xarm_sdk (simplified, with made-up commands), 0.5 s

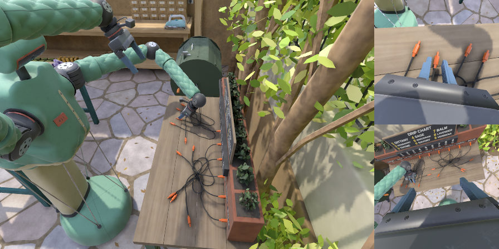R 555 35 1381, 50 0 -87, 1 -100 0, 110. L 679 347 844, -57 20 -80, 33 95 0, 26. Base. Camera 817 -718 1761, -7 73 -68, 100 8 -1
right.set_servo_cartesian([554.6, 34.9, 1381.0, 179.9, -30.0, 0.4])
right.set_gripper_position(850)
left.set_servo_cartesian([678.6, 347.3, 843.7, 179.9, -37.2, 161.0])
left.set_gripper_position(198)
base.move(0.0, 0.0, 0.0)

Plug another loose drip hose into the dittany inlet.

right.set_servo_cartesian([554.9, 34.7, 1380.9, 180.0, -30.0, 0.4])
left.set_servo_cartesian([670.3, 350.3, 817.1, 180.0, -34.4, 160.9])
base.move(0.1, 0.0, 0.0)
